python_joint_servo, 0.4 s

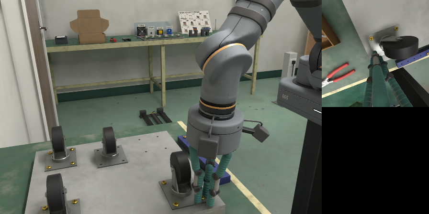R joints -54 38 39 100 -21 48 -14, 533 209 825, 3 -9 -100, 42 -90 10, 14. Torso joints 695. Base. Camera 754 651 1215, -26 -90 -36, -96 29 -2
arm.servo_j([-0.943, 0.657, 0.682, 1.747, -0.368, 0.834, -0.251])
arm.gripper.move(0.014)
torso.move(0.695)
base.move(0.000, 0.000, 0.000)

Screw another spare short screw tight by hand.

arm.servo_j([-0.963, 0.703, 0.760, 1.579, -0.373, 1.011, 0.429])
arm.gripper.move(0.000)
